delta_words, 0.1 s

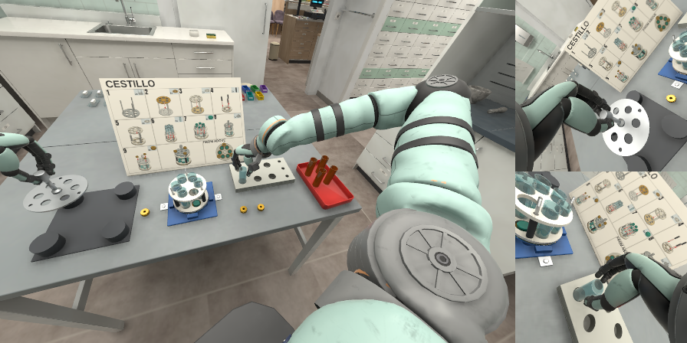R -8 415 411, 0 100 0, -73 0 69, 36, tips 13 15 105, 20 63 105, 5 63 105. L -395 293 240, 0 100 0, 13 0 -99, 10, tips 13 -26 104, 20 -49 105, 5 -50 105. Base. Camera 495, 7 71 70, 100 -9 0

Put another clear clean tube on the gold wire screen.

R right 0 close 10t500506500i500495500m500496500 L up 1 tipaway 0 close 10t501490497i499507498m500504499
